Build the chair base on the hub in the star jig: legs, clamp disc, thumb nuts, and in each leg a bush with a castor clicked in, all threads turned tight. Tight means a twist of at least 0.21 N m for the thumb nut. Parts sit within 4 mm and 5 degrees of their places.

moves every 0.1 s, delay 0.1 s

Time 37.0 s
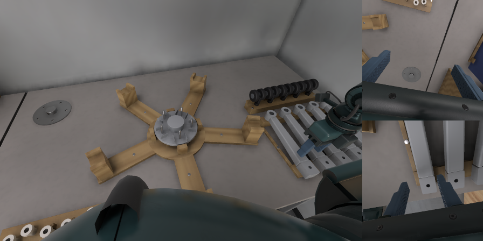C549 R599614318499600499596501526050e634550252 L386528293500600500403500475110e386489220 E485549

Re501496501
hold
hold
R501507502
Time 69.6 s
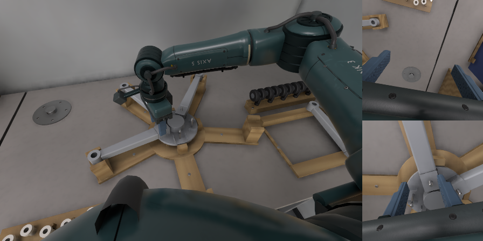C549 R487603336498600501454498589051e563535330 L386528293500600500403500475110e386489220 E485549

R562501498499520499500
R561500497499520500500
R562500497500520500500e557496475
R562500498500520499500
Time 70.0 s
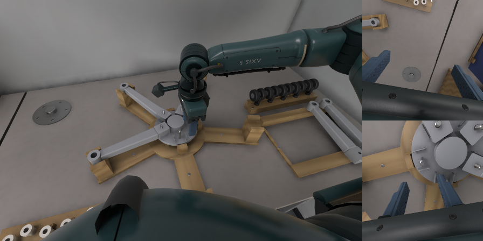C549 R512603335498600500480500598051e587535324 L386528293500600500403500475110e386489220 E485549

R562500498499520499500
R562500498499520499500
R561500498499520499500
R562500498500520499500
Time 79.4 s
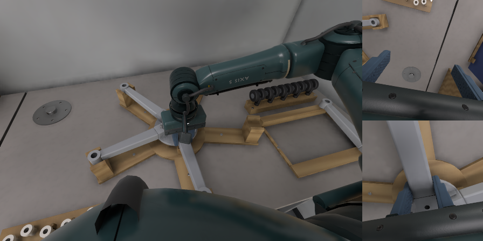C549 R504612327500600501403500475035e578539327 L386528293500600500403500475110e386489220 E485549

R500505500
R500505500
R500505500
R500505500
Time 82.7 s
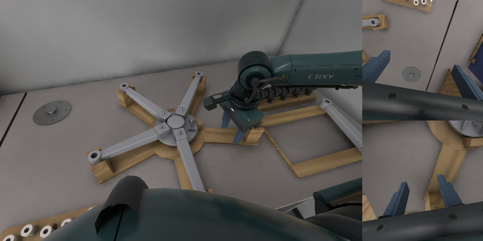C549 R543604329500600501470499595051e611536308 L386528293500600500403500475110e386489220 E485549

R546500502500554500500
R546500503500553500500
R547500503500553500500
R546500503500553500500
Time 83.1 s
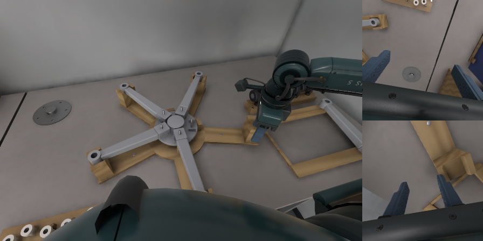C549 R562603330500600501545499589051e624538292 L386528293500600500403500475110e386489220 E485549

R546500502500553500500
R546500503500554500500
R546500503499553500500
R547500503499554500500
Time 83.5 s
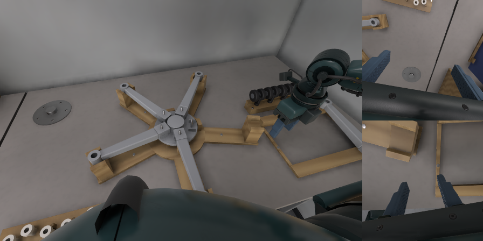C549 R581603331500600500595500533051e631538277 L386528293500600500403500475110e386489220 E485549

R546500502500553499500e506504474 Le500500501
R547500502500554499500
R547500503500554500500
R546500503500553500500
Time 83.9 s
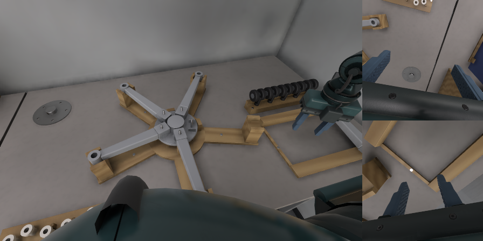C549 R601603332500600500591500458051e634539266 L386528293500600500403500475110e386489220 E485549

R546500503500554500500
R546500503500554499500e501502488
R547500502500553499500e500505492
R547500503500553500500
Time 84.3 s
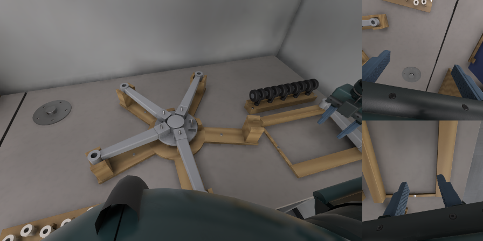C549 R620603333499600500535500406051e635539260 L386528293500600500403500475110e386489220 E485549

R546500503500553500500
R546501503500554500500
R546500503500553500500
R547501503500553499500
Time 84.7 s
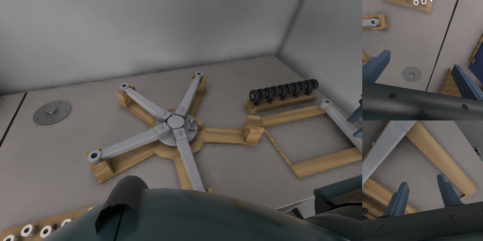C549 R639604334498600501460500408051e635540259 L386529293500600500403500475110e386489220 E485549

R547503503500553499500e498501510
R542514503500549500500e498501515
R535527502500541500500e496501517
R523532501500527499500
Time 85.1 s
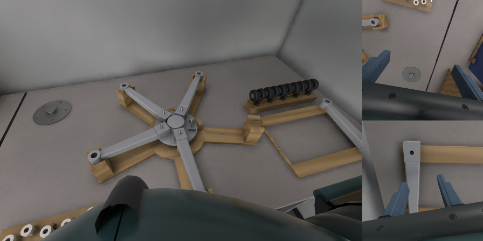C549 R658607336499600501409499458051e634540264 L386528293500600500403500475110e386489220 E485549

R511528500500512499500
R503518500500503500500
hold
R500501500
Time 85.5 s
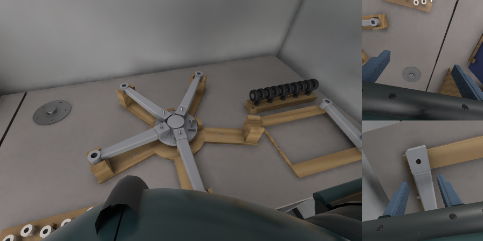C549 R663617336499600501403499475051e633540270 L386528293500600500403500475110e386489220 E485549

hold
R499500500
R499505500
R499513500
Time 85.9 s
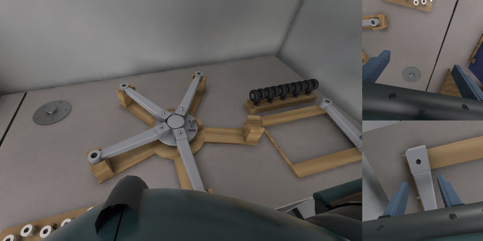C549 R662617336499600501403499475051e633540270 L386528293500600500403500475110e386489220 E485549

R499518500
R500520500
R500518500500500499500
R500515500
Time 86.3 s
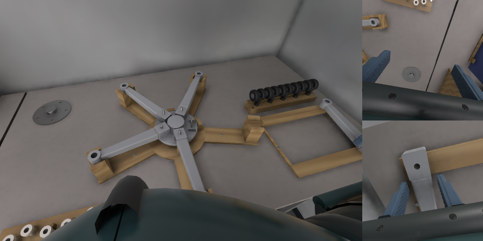C549 R662625336499600501403500475051e632540273 L386528293500600500403500475110e386489220 E485549

R500509500
R500505500
hold
R500500500
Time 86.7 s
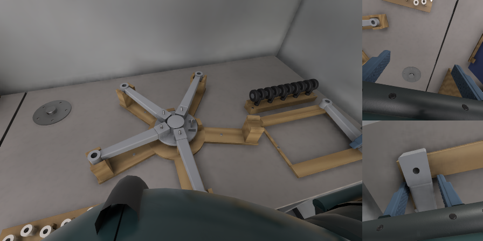C549 R662628336500600501403500475051e632540275 L386528293500600500403500475110e386489220 E485549

R500500500500500500473
hold
hold
hold
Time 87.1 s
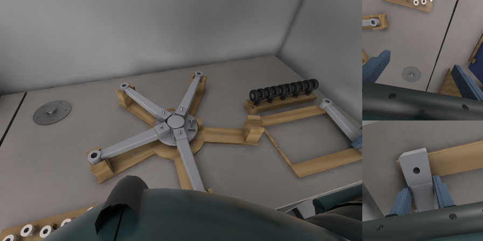C549 R662628336500600501403500475035e632540275 L386528293500600500403500475110e386489220 E485549

hold
hold
R501485500
R500469500
R498451501500499500500
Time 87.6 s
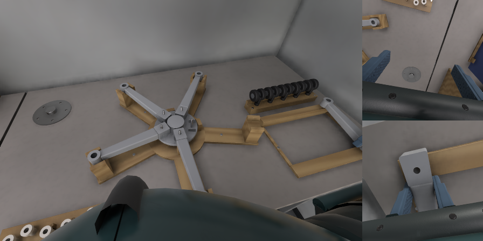C549 R662624336500600500403500475035e632540274 L386528293500600500403500475110e386489219 E485549

R493443501500494500500
R477449503500479500500
R458464504500463500500e502502483
R444482505500451500500e501505488
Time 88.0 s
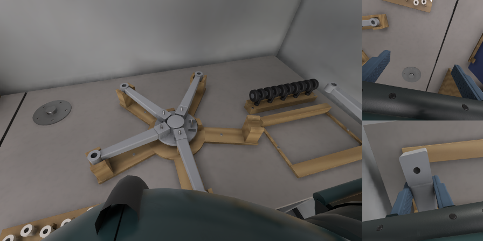C549 R656604336500600500410500456035e634539266 L386528293500600500403500475110e386489220 E485549

R439493506500446501500
R438500506500445501500
R437501505500445501500
R435501505500444501500
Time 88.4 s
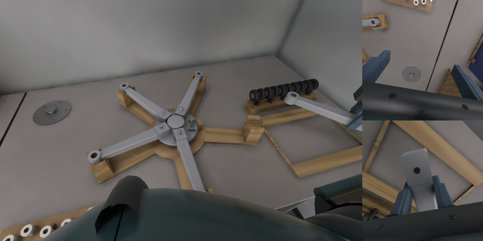C549 R631602338501600500465501406035e634540263 L386528293500600500403500475110e386489220 E485549

R436500506500444501500
R438500505499445501500
R437500505499445501500
R437500505499444501500
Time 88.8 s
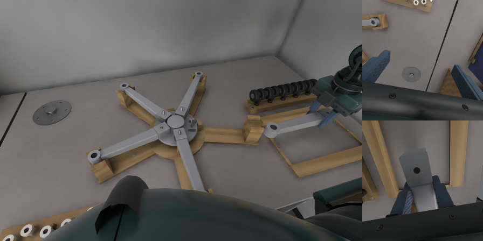C549 R605602341501600500544500410035e633538269 L386528293500600500403500475110e386489220 E485549

R439500506499445501500
R438499506499445501500
R438499505500445501500e482495541 Le500500501
R439500505500445501500e477493542
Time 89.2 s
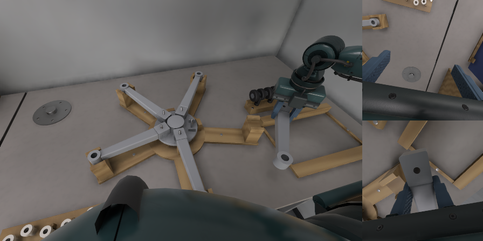C549 R580602343501600500595499469035e628538284 L386528293500600500403500475110e386489220 E485549

R438499506500445500500
R439500505499446500500
R439499505499446500500
R438499505499444501500e461496540
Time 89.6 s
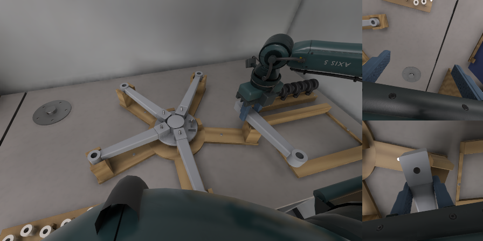C549 R554602345501600500589499546035e617536302 L386528293500600500403500475110e386489220 E485549

R440499505499445500500e456495538
R441499505499446500500
R445500505500451500500
R462506503500466500500
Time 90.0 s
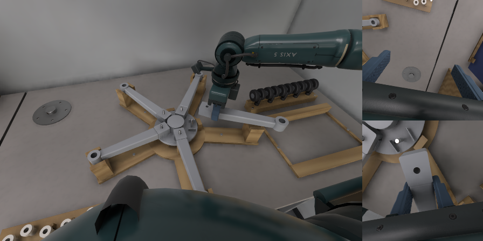C549 R529602347501600499530500595035e599534318 L386528293500600500403500475110e386489220 E485549

R479510502500481500500
R493508500
R499503501
R501500500500500500500
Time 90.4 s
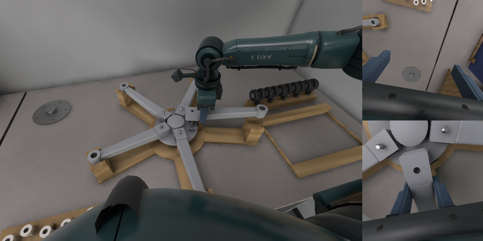C549 R521605348501600500506500600035e590536323 L386528293500600500403500475110e386489220 E485549

hold
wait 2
R500501499
R500502499
R500503499
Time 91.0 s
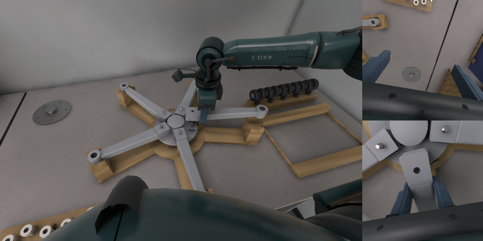C549 R521605348500600500506500600035e590536323 L386528293500600500403500475110e386489220 E485549

R500503500
R500504500
R500504500
R500505499
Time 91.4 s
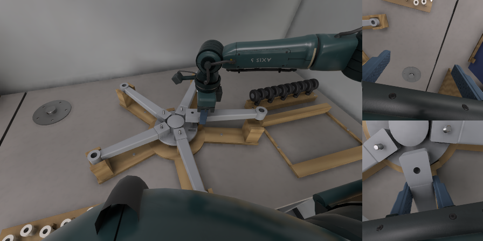C549 R521607348500600500506500600035e590537323 L386528293500600500403500475110e386489220 E485549

R500505499
R500505500
R500505500
R500506500
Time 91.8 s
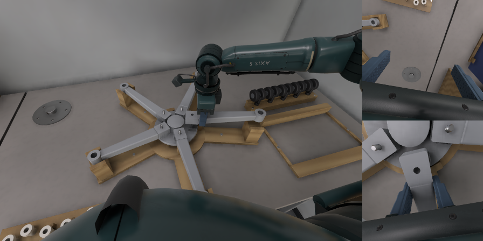C549 R521609348500600500506500600035e590538323 L386528293500600500403500475110e386489220 E485549

R500506500
R500505500
R500505500
R500505500
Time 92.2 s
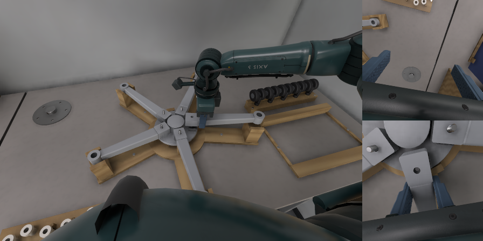C549 R521612348500600500506500600035e589539323 L386528293500600500403500475110e386489220 E485549

R500505500
R500505500
R500505500
R500505500
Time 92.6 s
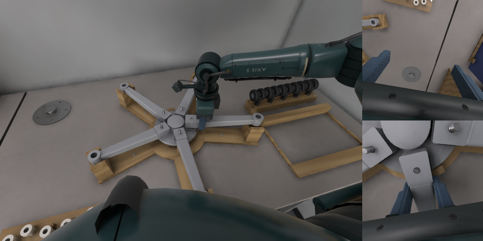C549 R521614348500600500506500600035e589541323 L386528293500600500403500475110e386489220 E485549

R500505500
R501505500
R501505500
R500504499
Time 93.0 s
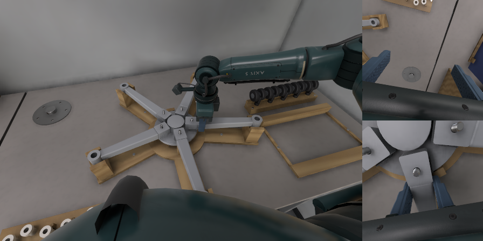C549 R521617348500600500506500600035e589542323 L386528293500600500403500475110e386489220 E485549

R500502499
hold
R500501500
hold
R500499500
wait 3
